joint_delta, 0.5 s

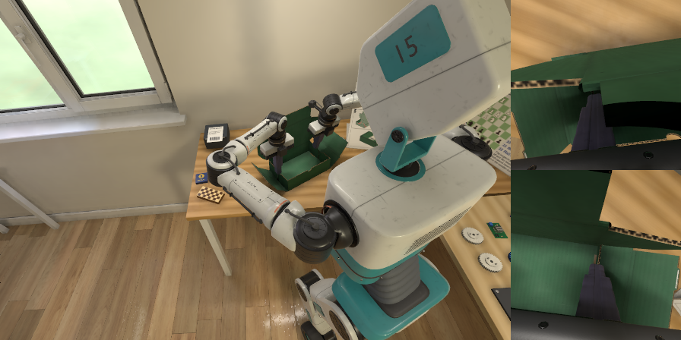R joints 92 34 -98 98 78 -76 62, 528 -138 836, 25 1 -97, 6 -100 0, 0. L joints 93 22 -99 87 93 -82 67, 489 82 827, 0 0 -100, 6 -100 0, 0. Torso joints 290. Base. Camera -159 433 1648, 63 -24 -74, -45 -89 -9

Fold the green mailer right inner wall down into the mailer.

R560476566361680335360515 L493499496496494508497500 B500500500
